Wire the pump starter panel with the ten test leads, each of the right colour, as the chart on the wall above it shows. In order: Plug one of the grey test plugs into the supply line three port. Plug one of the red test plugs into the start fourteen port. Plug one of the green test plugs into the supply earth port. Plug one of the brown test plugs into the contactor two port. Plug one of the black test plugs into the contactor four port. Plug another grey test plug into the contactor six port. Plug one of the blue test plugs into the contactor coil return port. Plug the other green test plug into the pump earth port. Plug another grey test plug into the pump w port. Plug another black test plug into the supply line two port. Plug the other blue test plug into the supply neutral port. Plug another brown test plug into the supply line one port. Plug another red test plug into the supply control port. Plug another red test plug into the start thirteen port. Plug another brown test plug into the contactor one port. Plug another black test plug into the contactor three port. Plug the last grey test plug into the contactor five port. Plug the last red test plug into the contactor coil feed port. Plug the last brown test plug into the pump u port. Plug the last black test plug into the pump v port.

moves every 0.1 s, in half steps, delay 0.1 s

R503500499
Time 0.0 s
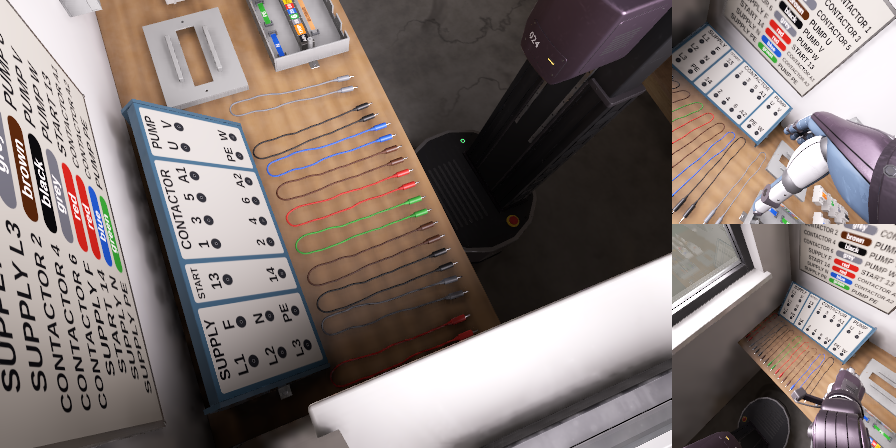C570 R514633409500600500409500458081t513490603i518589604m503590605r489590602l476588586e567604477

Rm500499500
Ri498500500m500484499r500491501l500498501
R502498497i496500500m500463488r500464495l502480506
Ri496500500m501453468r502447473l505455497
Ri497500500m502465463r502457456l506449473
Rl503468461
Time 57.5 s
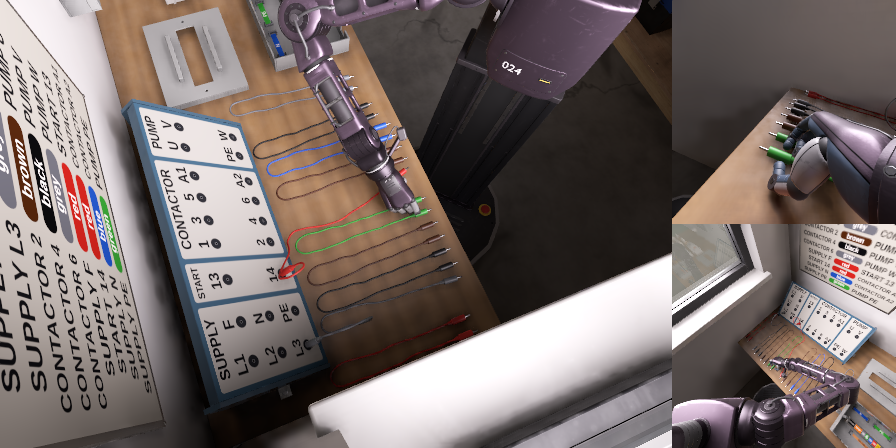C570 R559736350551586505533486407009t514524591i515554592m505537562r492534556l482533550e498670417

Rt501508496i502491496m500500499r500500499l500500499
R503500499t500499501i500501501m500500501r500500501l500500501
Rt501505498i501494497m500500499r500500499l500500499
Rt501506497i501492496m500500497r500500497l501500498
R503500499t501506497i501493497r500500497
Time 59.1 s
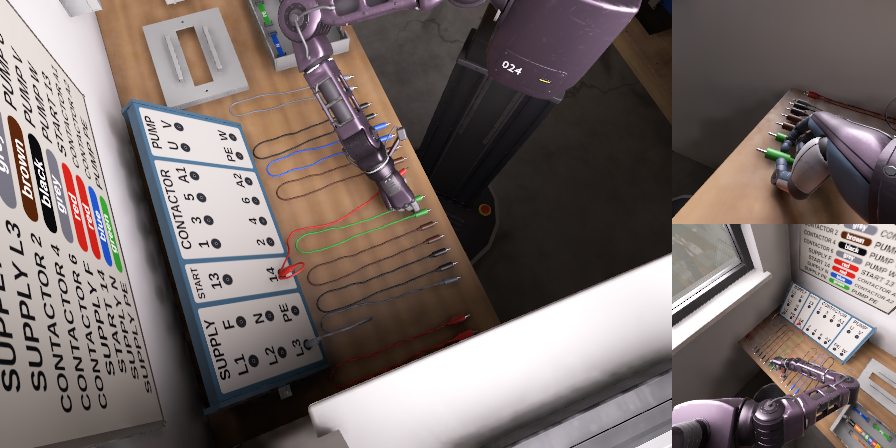C570 R559736349551586505533486407002t514528591i516549592m505538553r492534548l482534544e498670417

R504502498t500499500i500501500l500500501
Rt500497500i500503500l500499501
R506504499t500497500
R504506501t500497500
R504506501t500499500i499501500m500499504r500500502l500500501
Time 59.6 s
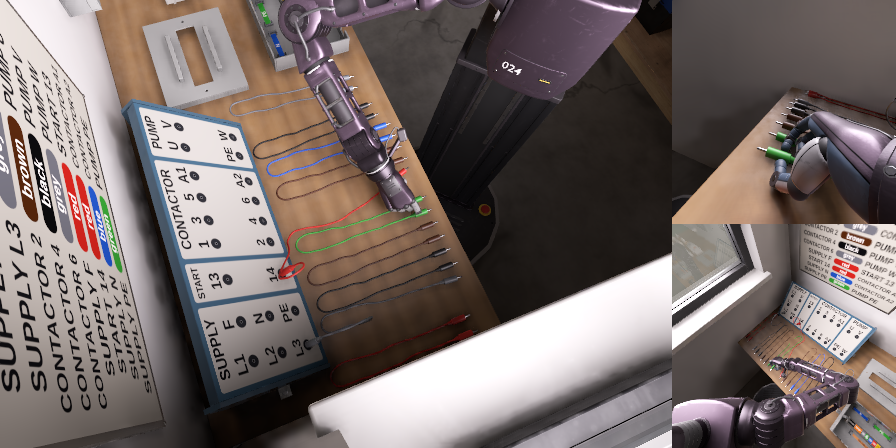C570 R559737349551586505533486407006t514526590i516551592m505538553r492534548l482534544e498670417

hold
R503502499
Rt500504501i500495500m500500506r500499506l501499505
hold
Rt500504501i500495500
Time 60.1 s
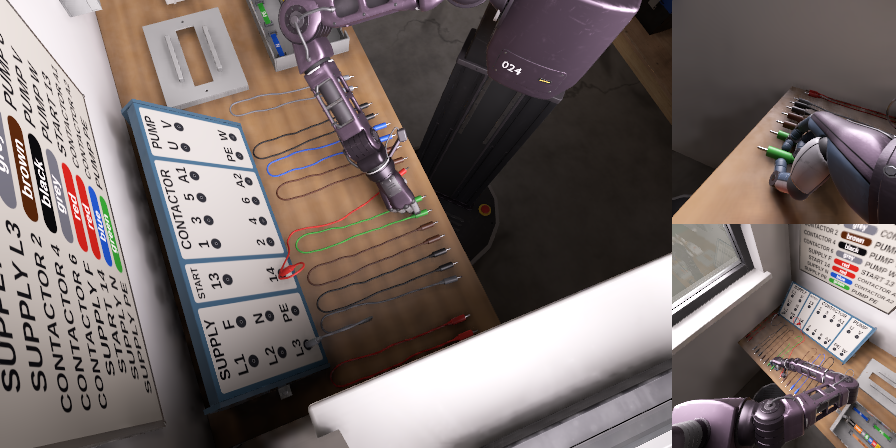C570 R559737349551586505533486407003t515528590i515550592m505536560r492533553l482533548e498671417

Rt500504498i501495497
Rt501513492i503487490m500500498r500501498l500500499
Rt503521485i505480483m500500497r500500497l500500498
Rt503524483i505478482
Rt503522485i505479484m500500497r500500498l501500498
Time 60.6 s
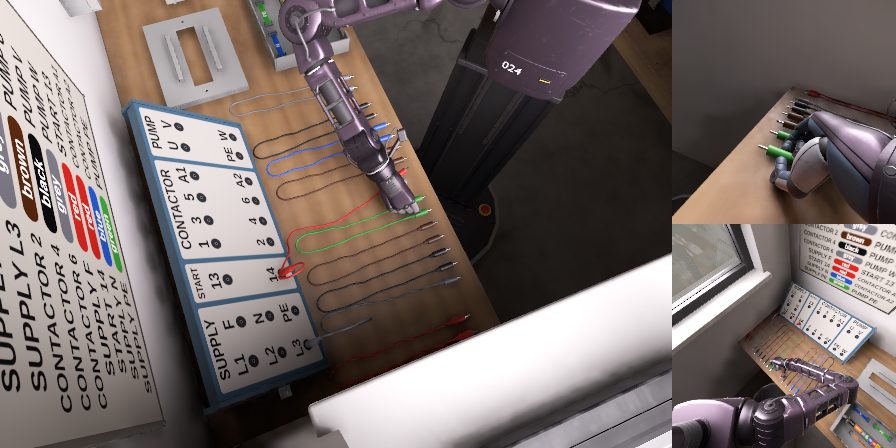C570 R559737349551586505533486407001t515529589i515549591m505537560r492534553l482533548e498671417

Rt502518490i504483489r500500498l501501498
Rt501513493i503486492m500500497r500500498
Rt501510495i503488494r500500498l500500498
Rt501513493i503486492m500500497r500500498l500500498
Rt501512493i503487492r499500498
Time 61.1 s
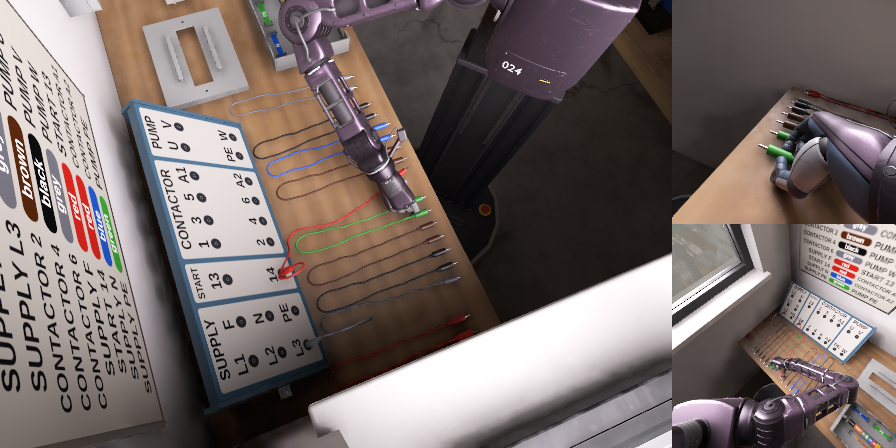C570 R559737349551586505533486407001t515529590i515549591m505537555r492533550l483533545e498671417

Rt501514492i503486491m500500498r499500498l500500498
R500494500t502517490i504483489m500501498r500501498l500501499
R491470499t501513493i503487492l500501499
R479444498499498504500t501511494i502489493r500501499
R461428498494494520500r499501499
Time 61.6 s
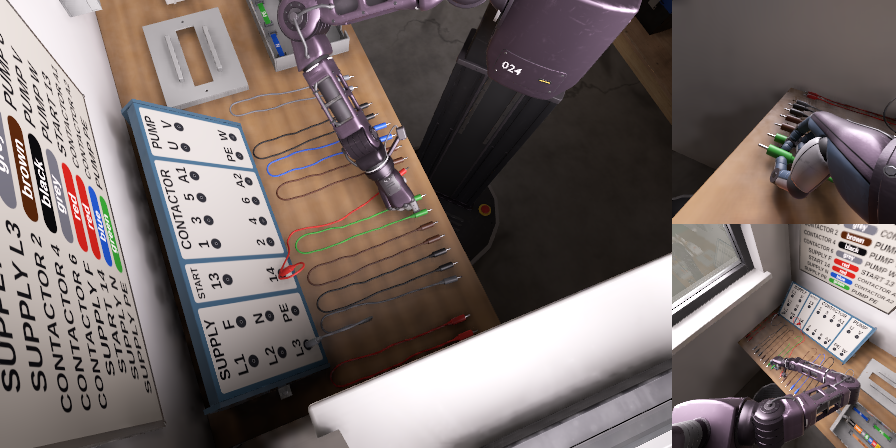C570 R558734349551586505533486407001t515529590i515549591m505538553r492534548l482534543e497670418

R447424496486486539500t501512493i502487492l500501499
R437430494482482548500t502515491i498486491r500501500
R435438493480482552500t504518489i500484489r500501500
R436446491480482552500t503516490i502484490
R436450489479480553500t502512494i501489494m500500499r500501499
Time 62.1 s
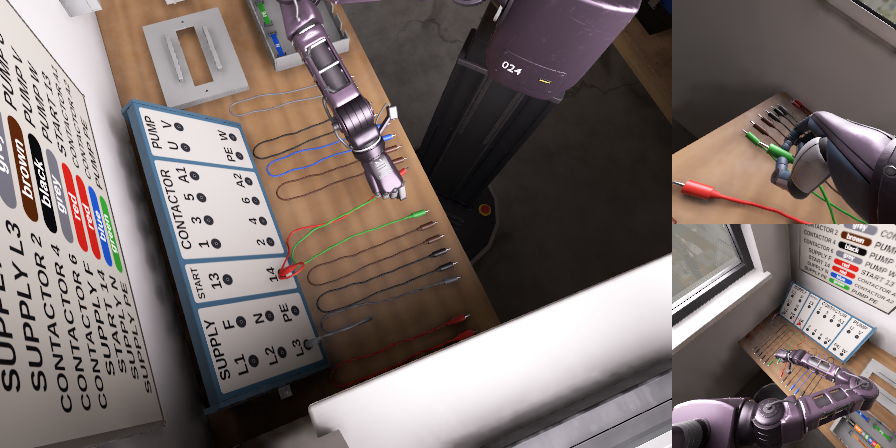C570 R540716348513599496550489414001t515530590i516549591m505538553r492536547l482535542e493654425

R437456487479478553500t502511494
R441460485479478553500
R442464483477478552500m500500501
R442466479475480553500
R445472478475480553500
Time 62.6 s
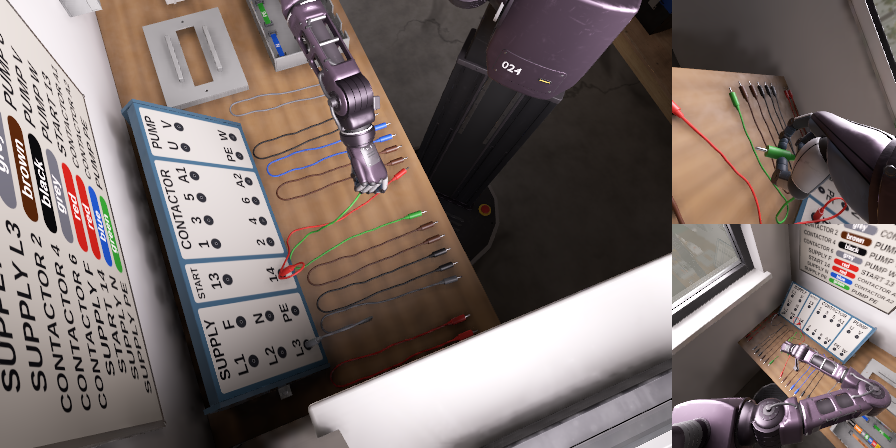C570 R523706343471592475568501426001t514529590i521548591m505538552r492536546l482535542e493648428

R447474475475480553500t504512493i497489493
R449476471473478552500
R451478465471478551500
R453482462470480549500t503512494i502490495
R457486457470482549500
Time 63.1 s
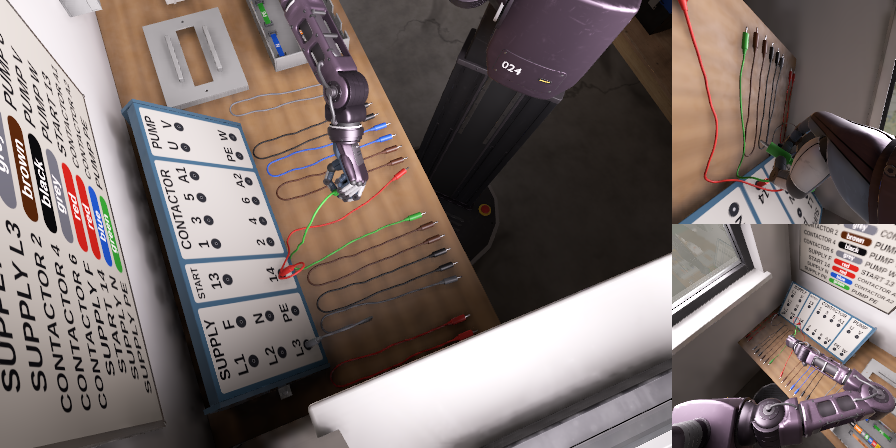C570 R510700336445567451576515437001t516529590i515548591m505538553r492536546l482535542e493647430

R463490451468482548500
R468492443465484549500t501511494i500488493
R474498435464486548500t501514493i500486491
R480504425462488547500t502516491i501484489e508564459
R491512412460490546500t502518489i501482487
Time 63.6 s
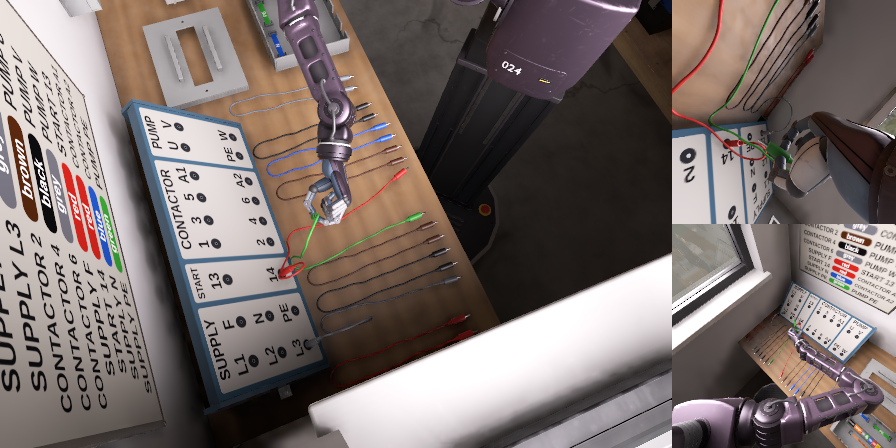C570 R501697322434524429575529441001t517529590i517549592m505538553r492536546l482535542e493654426

R501520405461492544500t503521486i504481485
R510532398464498541500t503523484i505480484
R515542397469500537500t503523483i506479483
R515552402478502526500e576608418
R510560413487502516500e570578417
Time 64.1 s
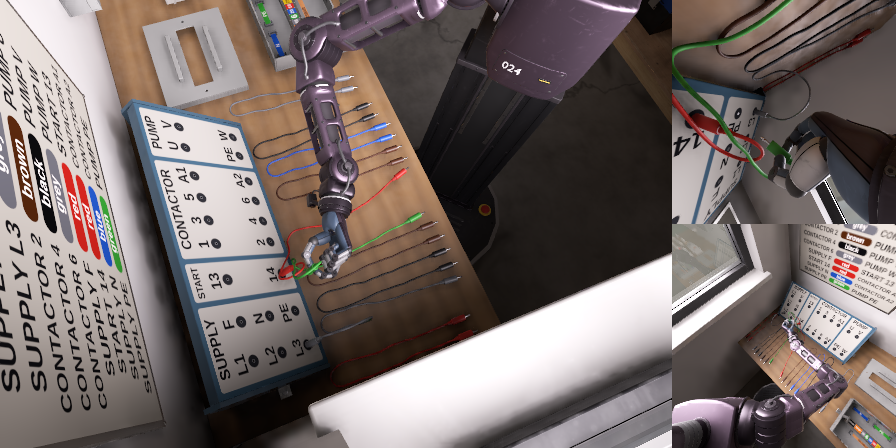C570 R501703297437479425566535434000t518530590i515548591m505538553r492536546l482535542e503680410

R496556433
R488546456
R487526480
Rt501521486i505480485
Rt500518488i504482487
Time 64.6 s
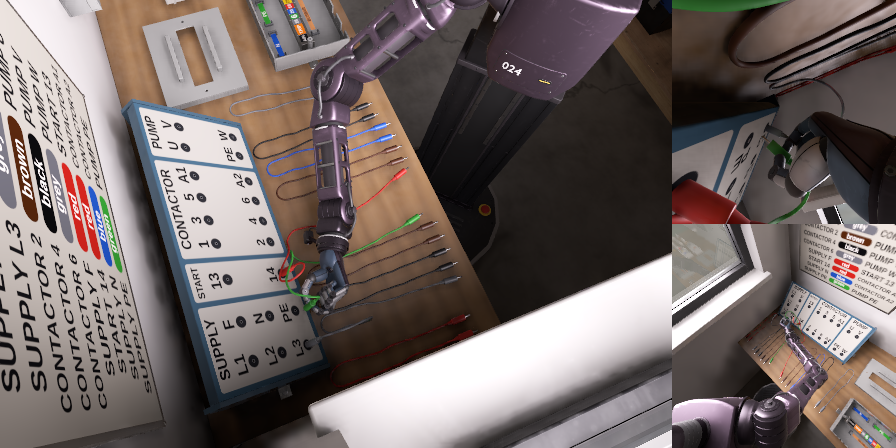C570 R500714285437474427564535432000t518530590i515549591m505538553r492536546l482535542e513690395

Rt499514492i503485491m500501499
Rt499510495i502489494
R502500501500502507500t499510494m500500499
R500502500499506516500i502489493
R498502499500510522500
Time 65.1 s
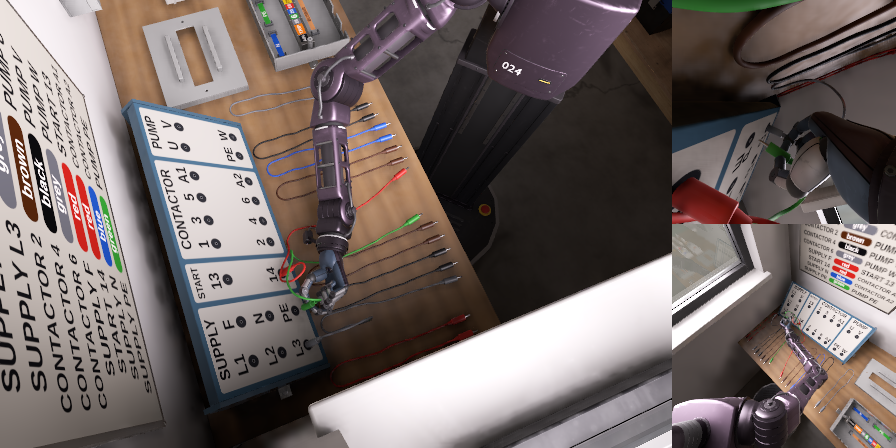C570 R500714285437472427563537432002t516529590i517549592m505538552r492536546l482535542e514690395

R498502499501512524500
R498504499502510518500
R498502499
R498502499
R498502499499500502500
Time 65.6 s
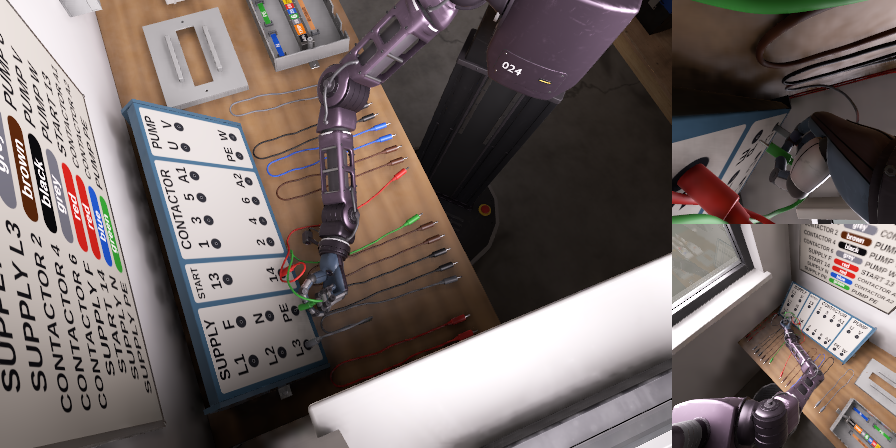C570 R499715285437464431552546428002t516529590i515548591m505538552r492536546l482535542e517693394

R498502499
R498502499
hold
R500502500
R498504499
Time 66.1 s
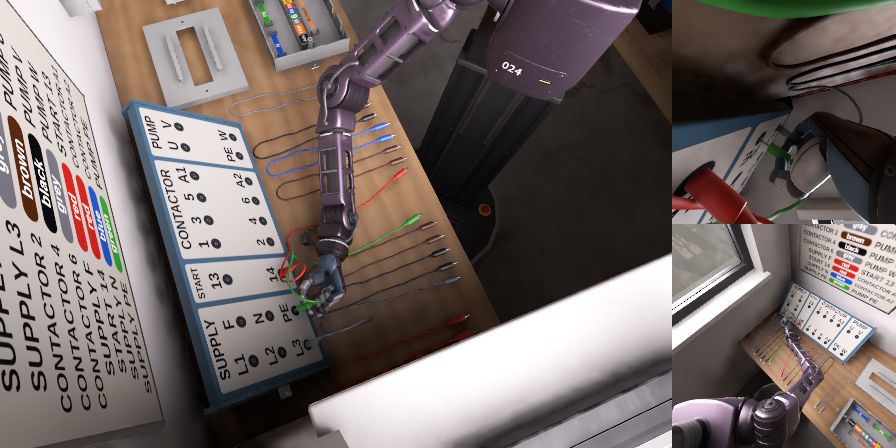C570 R498715285437463432552546428002t516529590i515548591m505538552r492536546l482535542e517693393

hold
R498504499t502514493i503487492m500500501
R502500501t503517490i504484489
hold
hold
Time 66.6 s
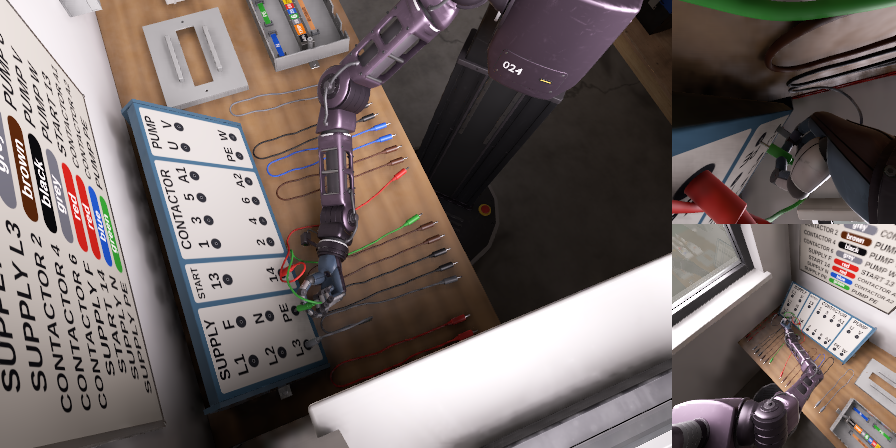C570 R498715285437463432552546428001t515529590i515548591m505538552r492536546l482535542e517693392

hold
hold
hold
R498500499501500498500t503521487i505481486
R496500499t503523485i505479484
R496502499t504524484i506478483
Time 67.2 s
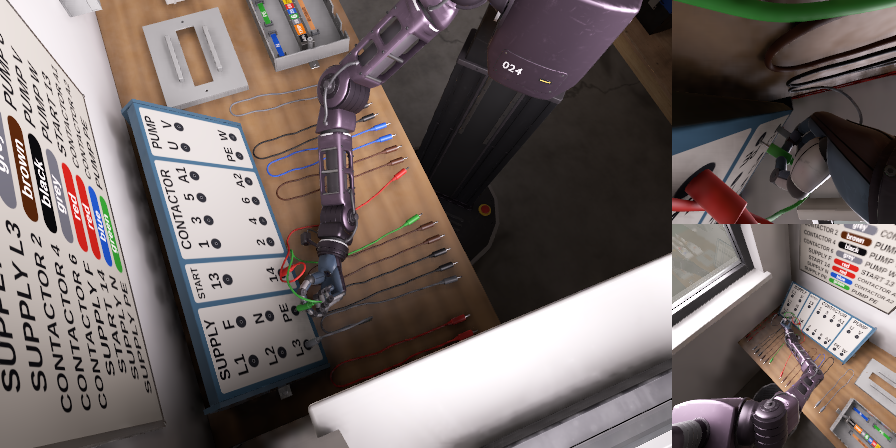C570 R498715285437463432552546428001t515529590i515548591m505538553r492536546l482535542e517693392

R496504499t504523484i506478482
R496506499
hold
hold
hold
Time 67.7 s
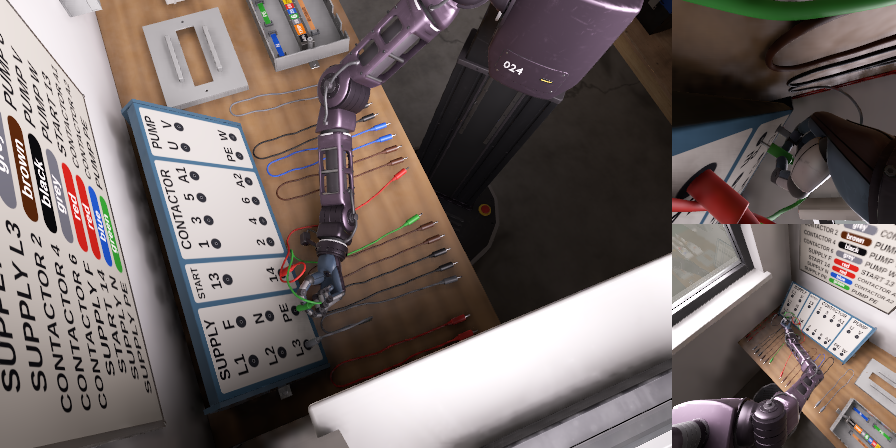C570 R498715285437464432552545428001t515530590i515549592m505538553r492536546l482535542e517692392

hold
R497502501
R500500500
R504496501
R506494502499498497500
R504494501498494492500
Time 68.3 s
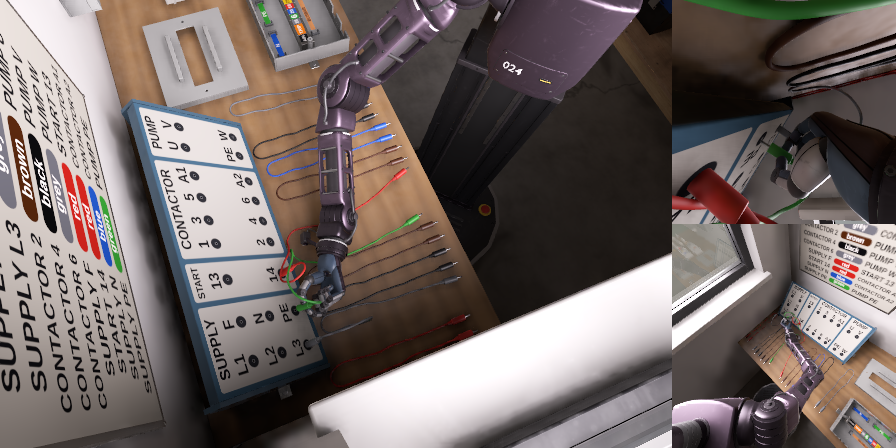C570 R498715285437464432552546428001t515530590i515549592m505538553r492536546l482535542e517693393

R504494498498492489500t503520487i505481486
R504494498497490486500t502516490i504484489m500500499
R504496498499492487500t501511494i503488493r500501499
R501498498i502489493r500501500
R501502498499498497500
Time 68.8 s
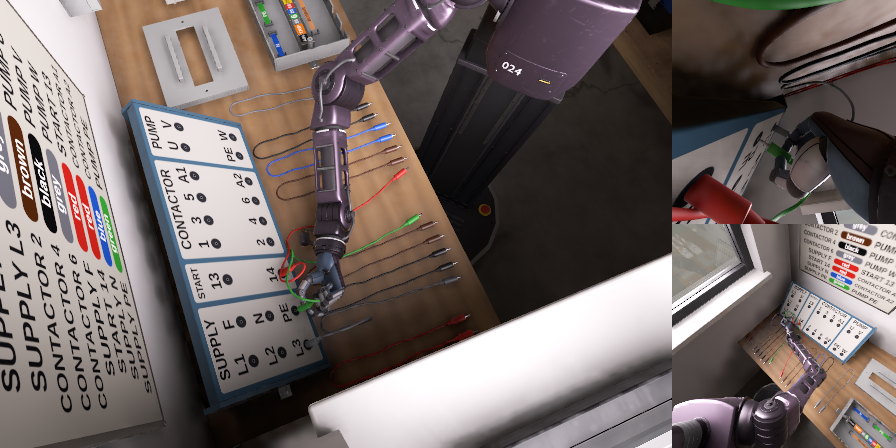C570 R498715285438469428560539431001t516530590i515548592m505538552r492536546l482535542e514690393

R500504500
R498502499
R498502499
R498502499
R500502500
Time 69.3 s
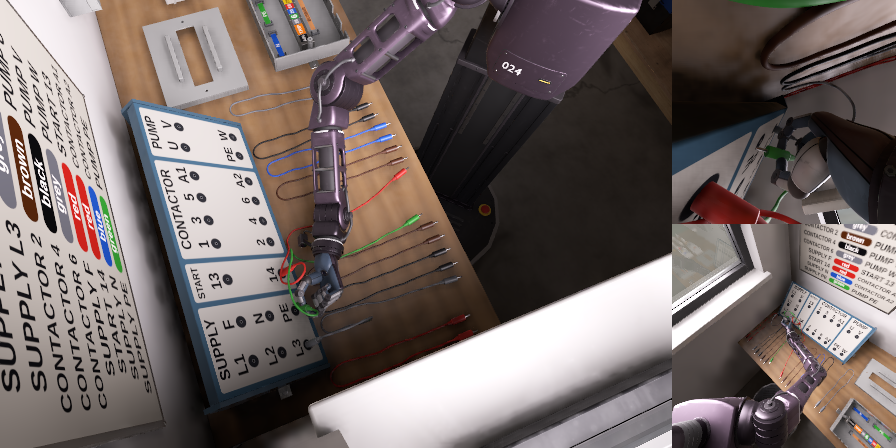C570 R497715284438470428562538431001t514529590i522547591m505538552r492537546l482536542e513689392

R500502500
R498504499t505512493i496489493m500500501r500499500
Rt505513493i496488492
Rt506516491i498486490
Rt507518489i501484489
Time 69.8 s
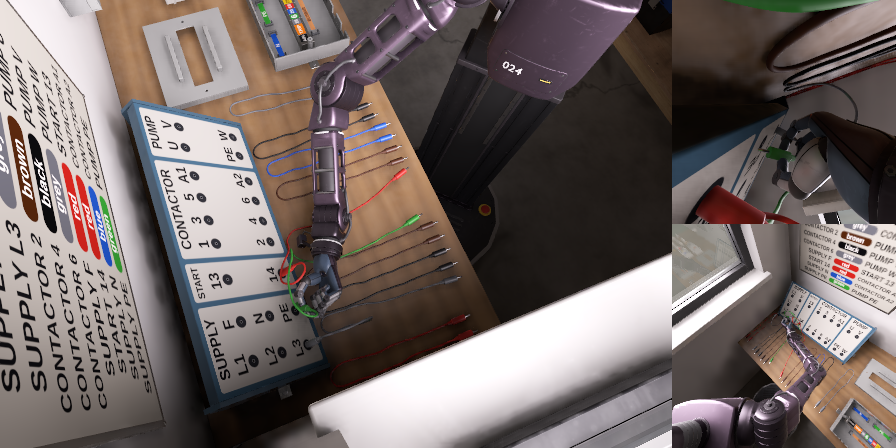C570 R497716284438470428561538431001t513529590i518548591m505538552r492536547l482536542e513689391

R501500498t508519488i503483488
Ri503483488
hold
Rt506519489
hold
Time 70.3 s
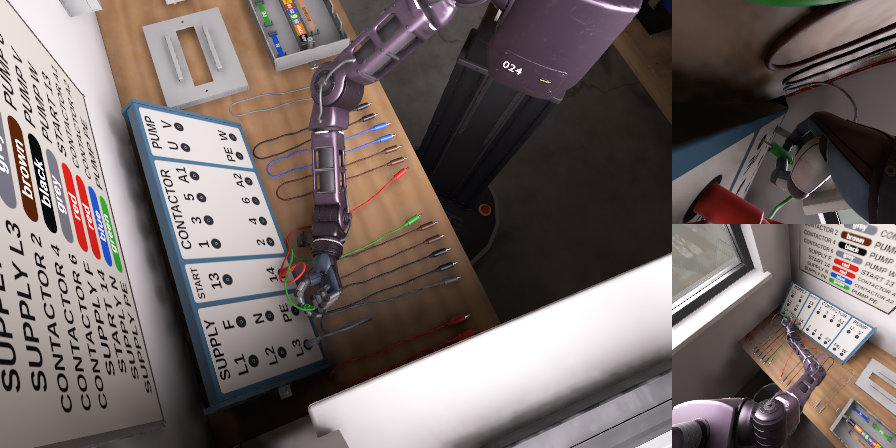C570 R497716284438470428561538431001t515530589i515548591m505538553r492536547l482536542e513689391

hold
Rt505522486i505480485
R502502501t506524484i506479483
R504498501499500502500
R504498501498502506500
R504496501499506512500t505523484
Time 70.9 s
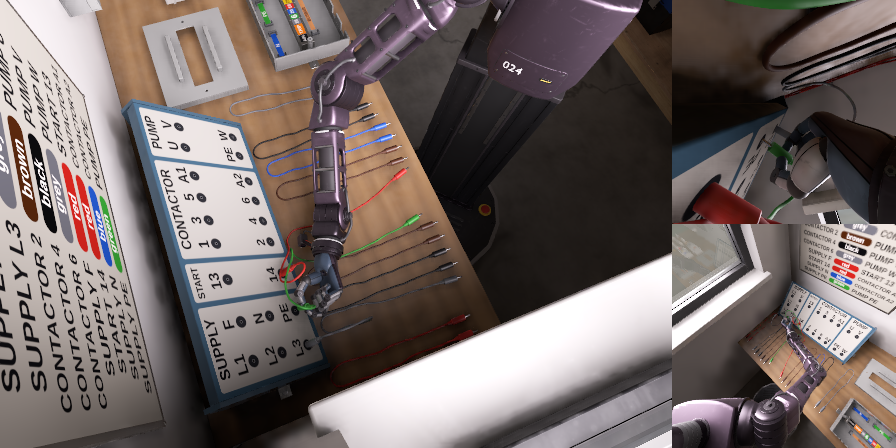C570 R497715284438469428561538431001t516530589i515548591m505538553r492536547l482536542e514690392

R502498501501506513500
R501500498
R497504498501502503500
hold
R497506498
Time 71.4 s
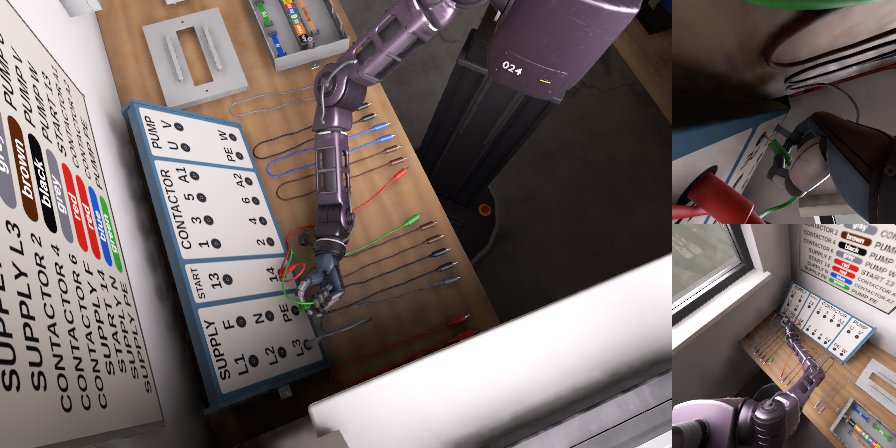C570 R497715284438466430556542429001t519530590i515548591m505538553r492536547l482536542e515691392

R503500499
hold
hold
hold
R501500498
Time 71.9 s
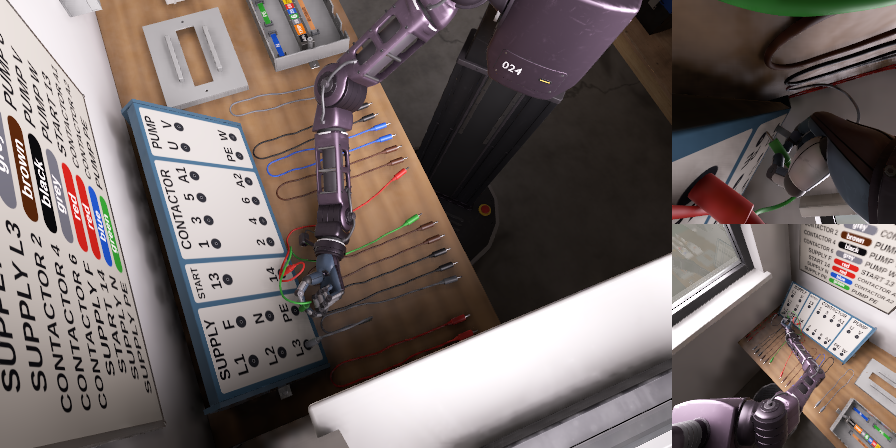C570 R497715285437466430556543429000t520530590i515548591m505538553r492536547l482536542e515691392

hold
hold
R503498499t499522484
R504496501
R506494499497498501500
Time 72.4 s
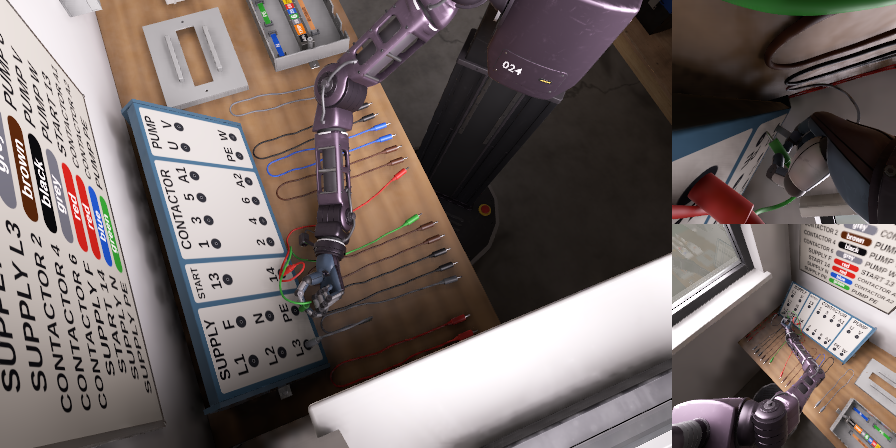C570 R498715285437466430556543429000t520530590i515548591m505538553r492536547l482536542e515691392

R502494497t499520487i505481486
R501496496t498515491i504484490m500500499r499501499
R499500497t497511494i502488493
R501502498t497510495i502489494
R500502500i502489493
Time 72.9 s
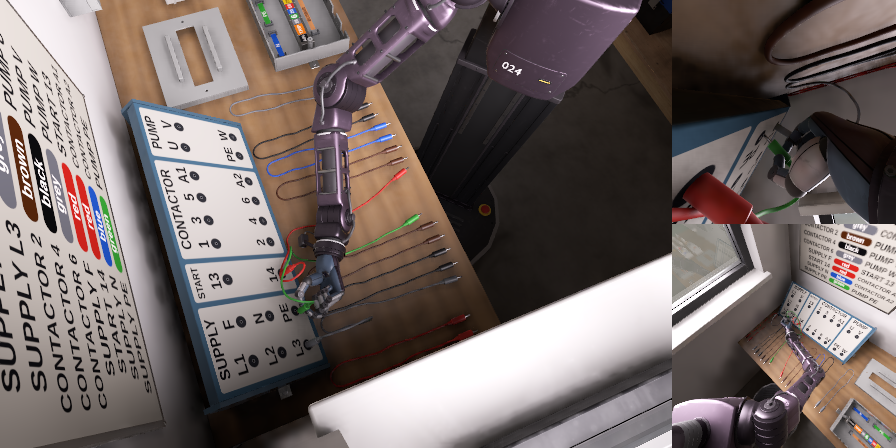C570 R498715284438465430557542429001t517530590i517549592m505538552r491537546l482536542e515691391

R498504499t500513493i500486491m500500501r500500501
Rt502514492i499486490
R498502499t503511494i501488492
R498504499t503512494
R497504498t504514492i503485490
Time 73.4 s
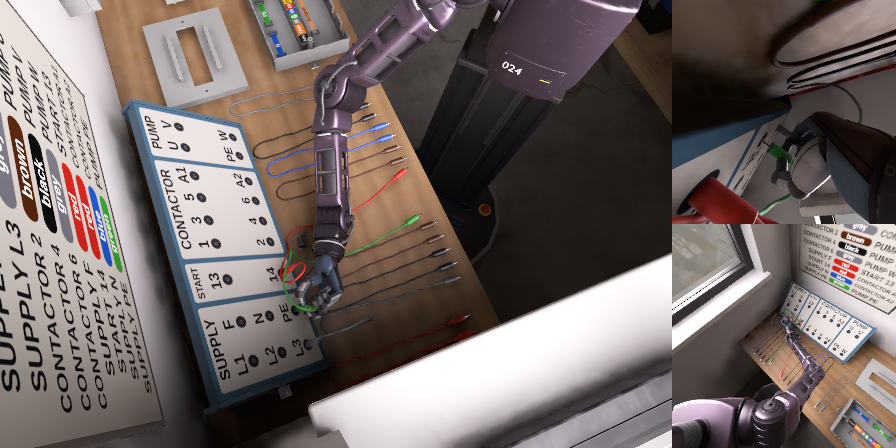C570 R497715284438465430557542429001t514529590i516549592m505538553r491537547l482536542e515690391

R503498499t504517490i503483487
Ri503483488
hold
Rt504517491
hold
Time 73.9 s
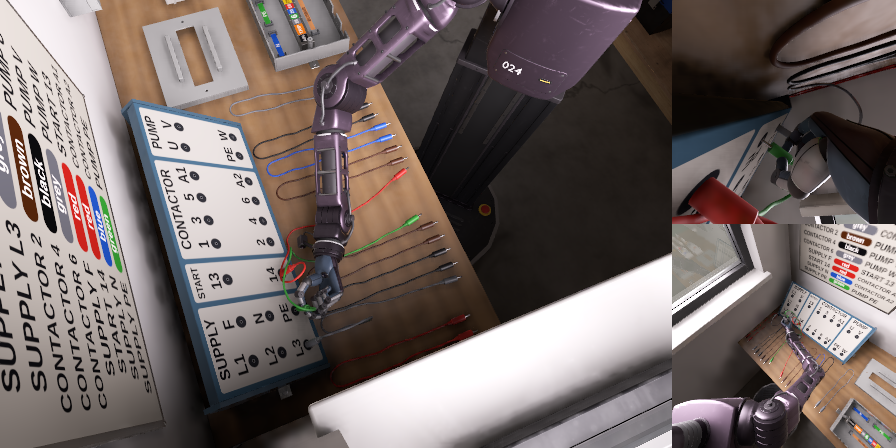C570 R497715284438465430557542429001t514529589i515548592m505538553r491537547l482536542e515691391

hold
Rt504519489i505482486
Rt504521487i505480484
Rt505523485i506478482
hold
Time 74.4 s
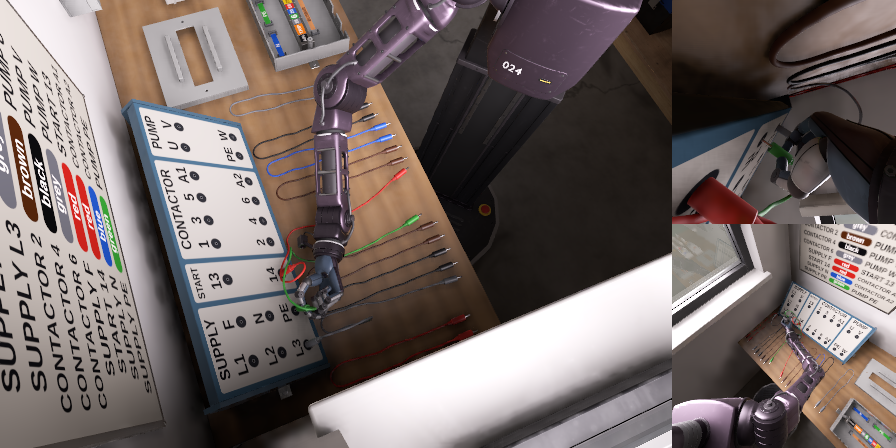C570 R497715284438465430557542429001t514530589i515548592m505538553r491537547l482536542e515691391

hold
hold
hold
hold
hold
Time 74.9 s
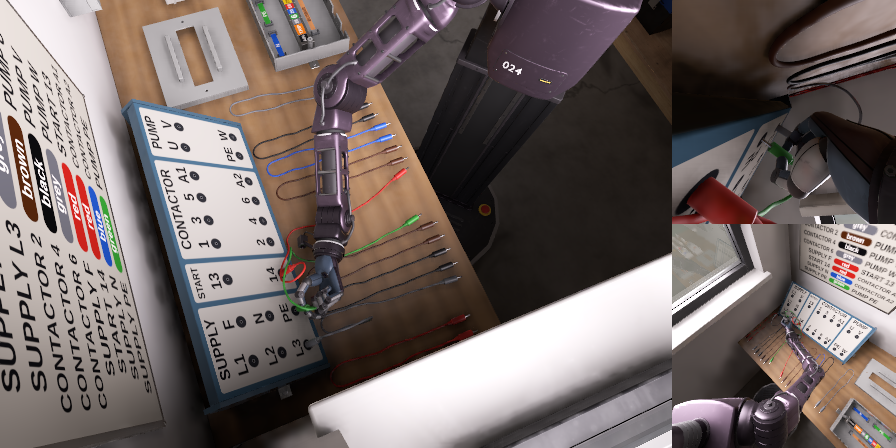C570 R497715284438465430557542429001t515530589i515548592m505538553r491537547l482536542e515691391

R500502500
R498504499501500503500
R497504498
R494506498
hold
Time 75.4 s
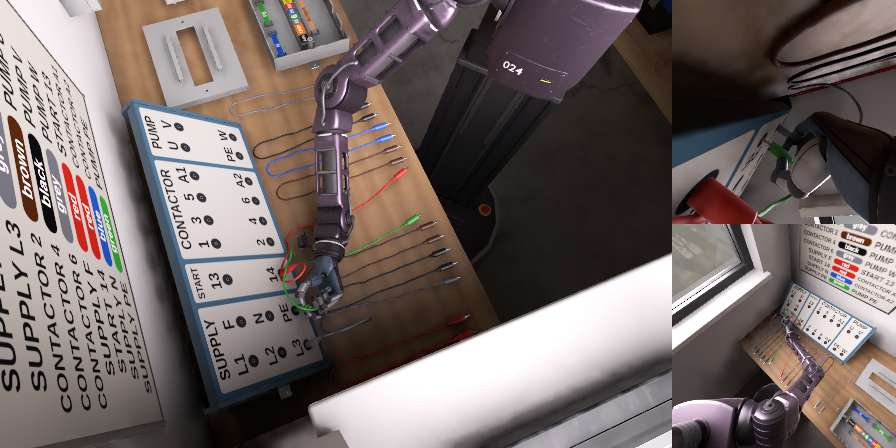C570 R497715284438464430556542429001t515530589i515549592m505538553r491537547l482536542e515690390

R496506499500500500500
hold
hold
hold
R500502500
R502498501
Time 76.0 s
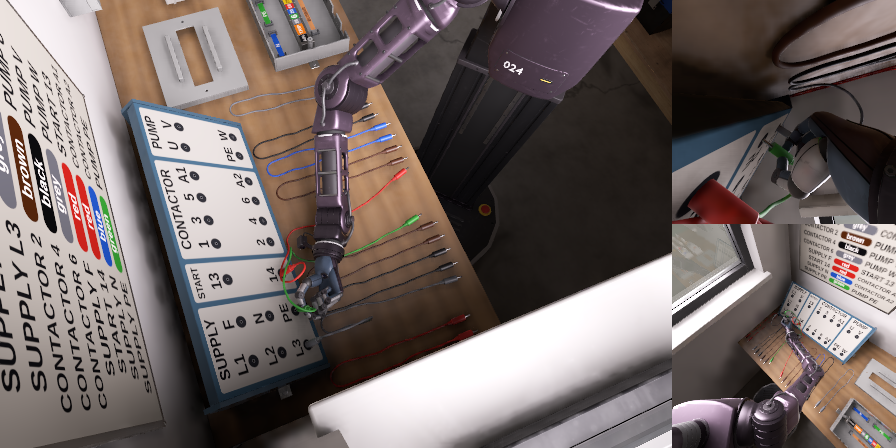C570 R497715283438464430556542429001t514530589i515549592m505538553r491537547l482536542e515690390

R506494502
R505496503506506502500
R506498506511514502500
R506502509512516503500t503519488i505481484
R504502508509510504500t503518489i505482486
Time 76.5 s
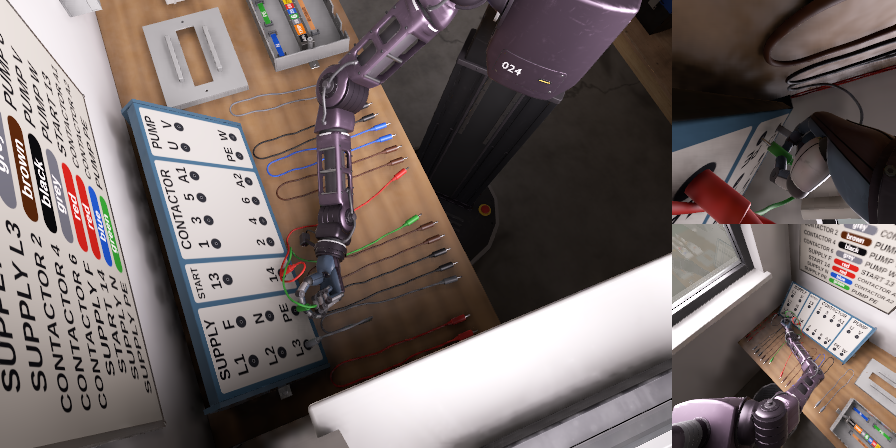C570 R497715284435467431553545428001t516530590i515548592m505538553r491537547l482536542e517693393

R501502503503504502500t502514492i504485489m500500499r500500499e512510503
R498502499t501510496i503489493
R498504499
R503498499t501514493i503486491
Rt501515492i503486490m500500501
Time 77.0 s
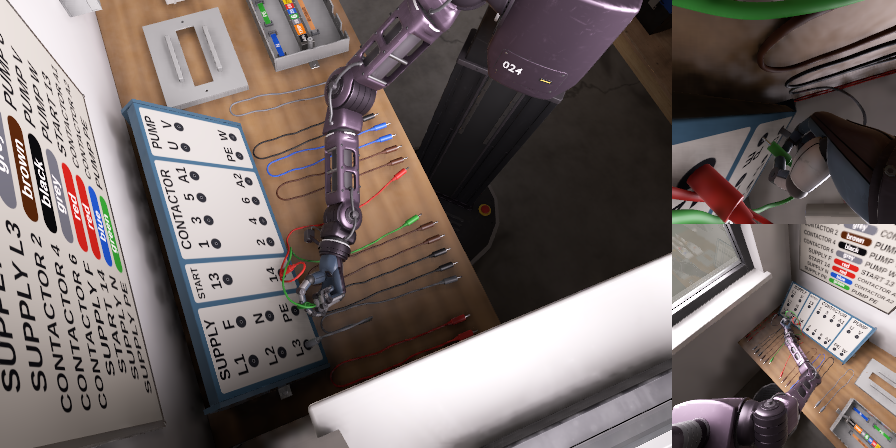C570 R497716285432469433549548428002t516529590i515548591m505538552r491537546l482535542e521696394

hold
hold
Ri503485490
hold
Rt501511494i502488492
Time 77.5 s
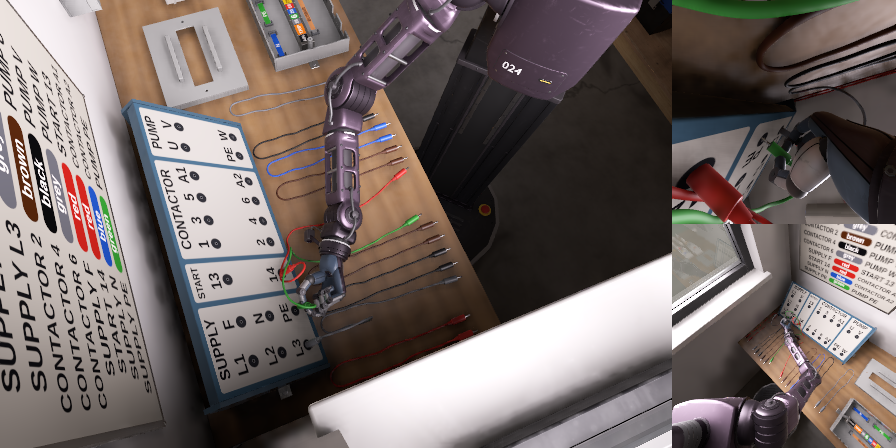C570 R497716285432469433549548428001t516529590i516548591m505538553r491537546l482535542e521696394

R506496502t500511495i502489493
R508494503503502499500
R505496503503504499500i501488492
R503498502503504499500
R502502501
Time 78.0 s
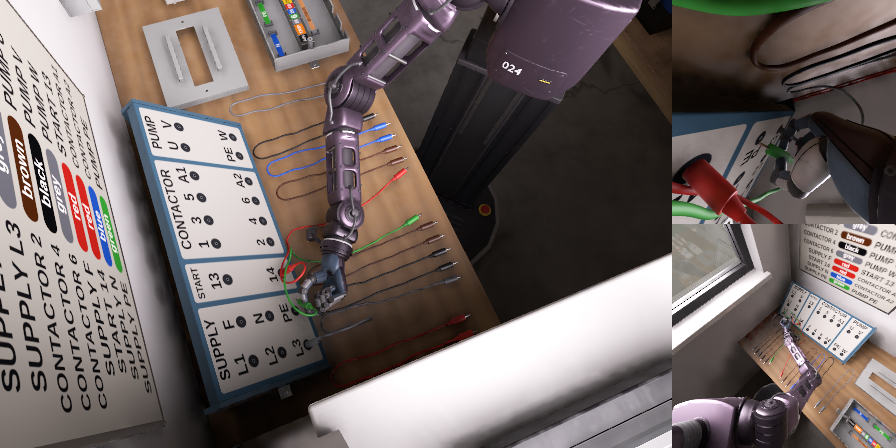C570 R498715286431470434548549427001t515529590i517548592m505538553r491537546l482535542e521696395

R500502500
R498502499
R498502499
R499502497
R499502497502500501500
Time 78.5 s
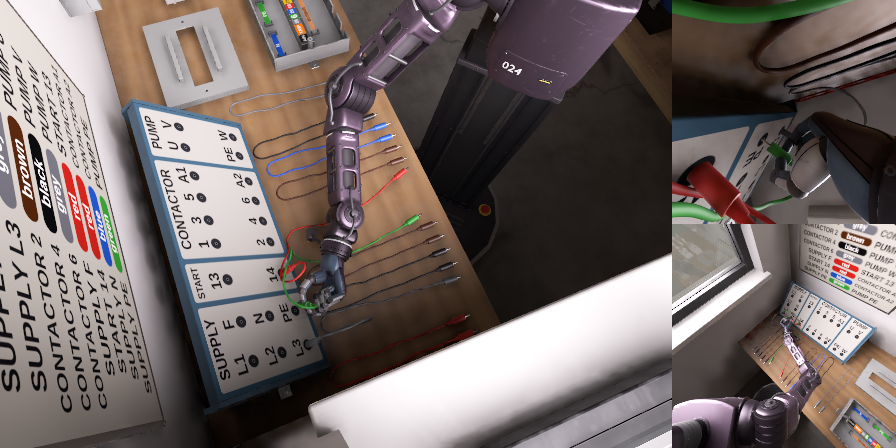C570 R497716285431470434548549427002t515529590i515548592m505538553r491537546l482535542e521696394

R498502499
R498504499
R498504499t503513493i503487491r500500501
R502500501t503515491i503485489
Rt504516491i504484489
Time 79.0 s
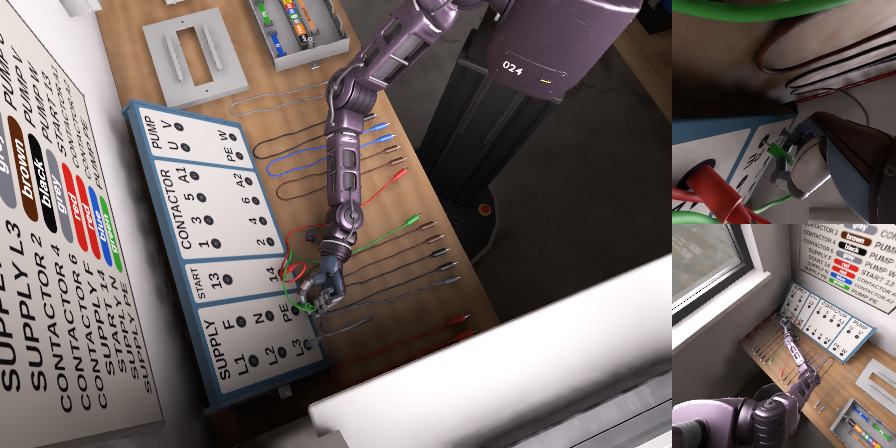C570 R497716285431470434548550428002t515529590i515548592m505538553r491537546l482535542e521696393

hold
hold
hold
hold
R498502499t503518490i504483487
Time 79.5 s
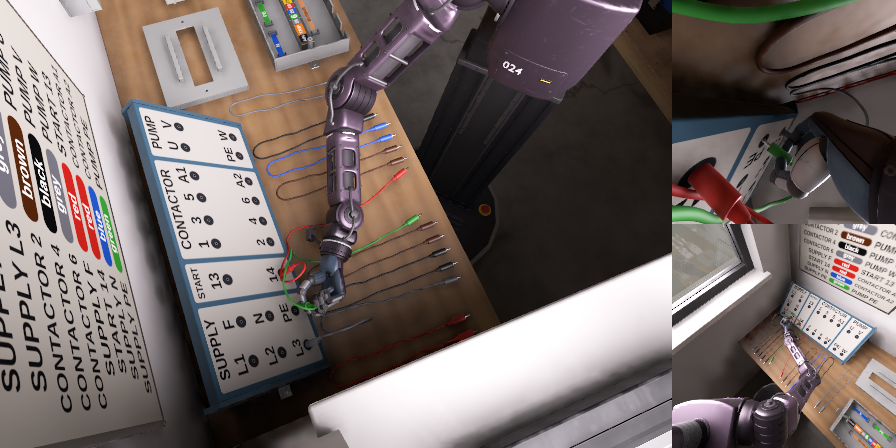C570 R497716285431470434548550428001t515529590i515548591m505538553r491537547l482535542e521696394

R498502499498500499500t503520488i505481485
R496504499t504522486i506479483
R496506499t504523484i506478481
hold
hold
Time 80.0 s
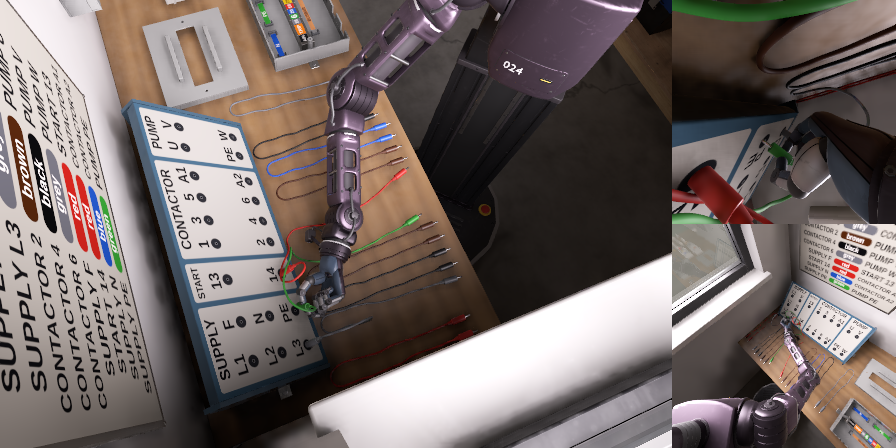C570 R497716285431470434548549427001t515530589i515548591m505538553r491537547l482535542e521697393

hold
R496504499499496490500t505524483i506477479
R497506498499492480500t506525483
R497506498499490476500
R496508499499490476500i507476478
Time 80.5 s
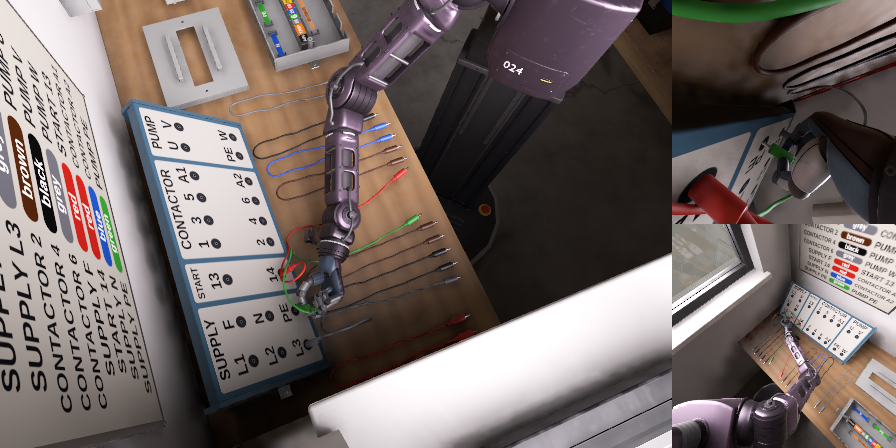C570 R497717285431476432554545429000t513530589i515549592m505538553r491537547l482535542e521696394

R490506501500494481500
R487506501503498488500
R486506500503502495500
R484508499504502498500
R486508500502502497500t504521485i504482486r500500499
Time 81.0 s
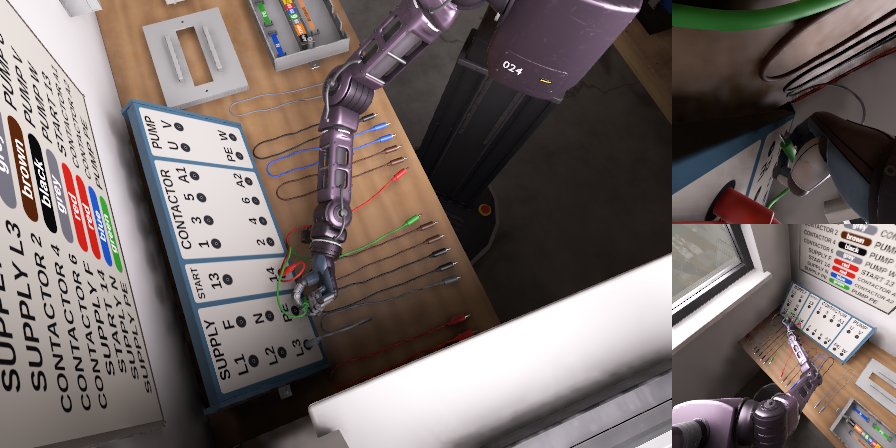C570 R494719285430485430561539431000t515534588i516543588m505538552r491537547l482535542e519695394

R490506501t503517489i504484490
R490506501502502497500t502516490i503485490
R490506501t503518488i504484488
Rt504520486i505482486
R493506500t504522483i505480483e493494500
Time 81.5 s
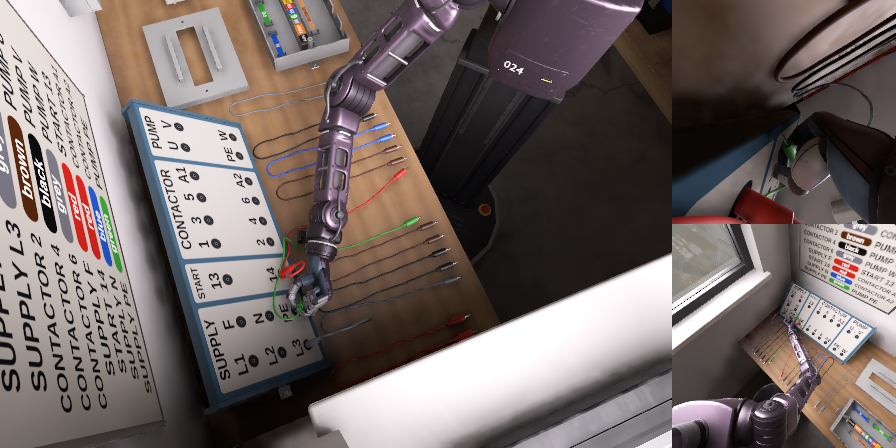C570 R492720285429488430561538431000t515535589i516543590m505538552r491536546l482535542e520695393

R507498497498500503500t505524480i506479480e489492502
R519492496497498505500
R522490495t505525479i506478479
R514492500498498503500t504522483i505480483
Rt503519486i504482486
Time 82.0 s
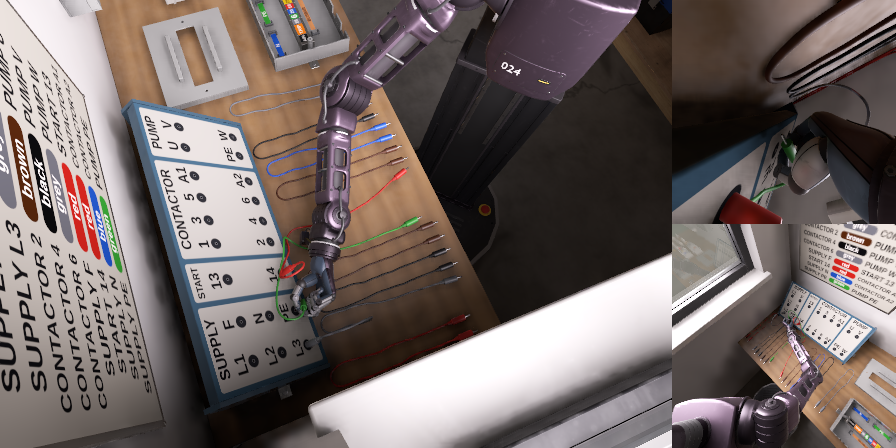C570 R494720284430485430561539431000t515536590i516543591m505538552r491536546l482535542e519695393

hold
hold
Rt504520485
R504494501
R512486503i504482485
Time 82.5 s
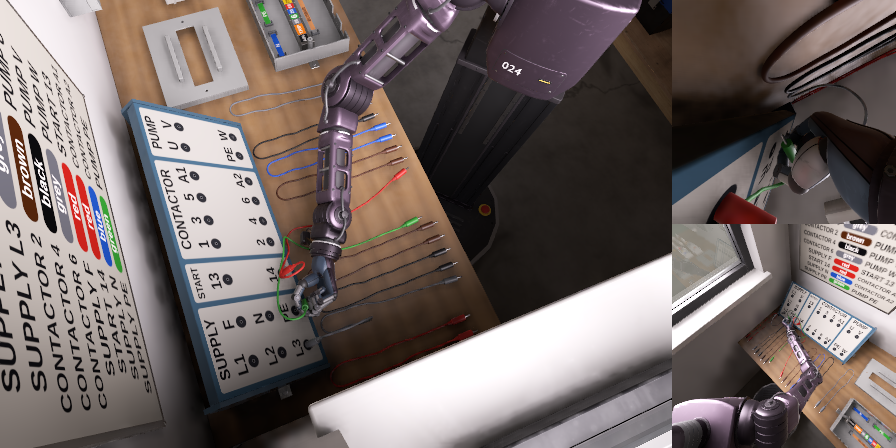C570 R494719284430484430561539431000t515535590i516542591m505538553r491536546l482535542e519695394

R521478504496498502500
R524476507489492505500
R524476507485490509500e516516515
R527474510485488509500e514514519
R528464516e530526527
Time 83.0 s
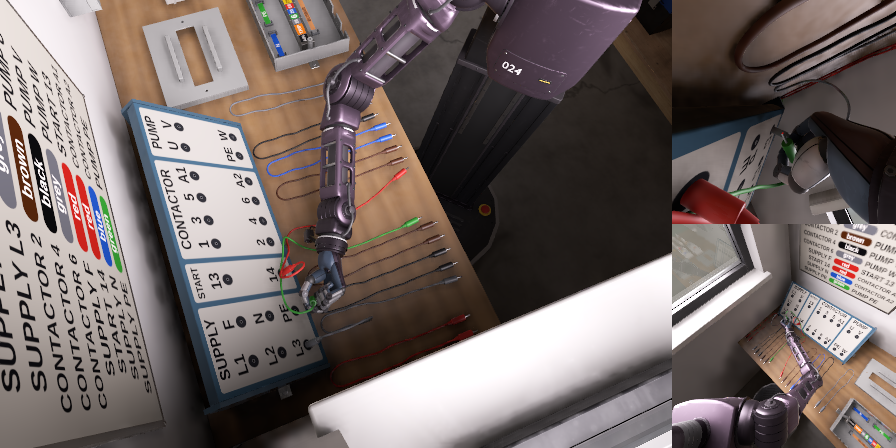C570 R499714285435477428563536431000t515535591i516542591m505538553r491536546l482535542e520696396

R523460527e559546534
R512458537501498498500e578554535
R502462544504500498500t504522482i505480482e573544531
R498464547502500497500t505524479i506478479e556530528
R495468547506500494500t505526477i506477476e540518526
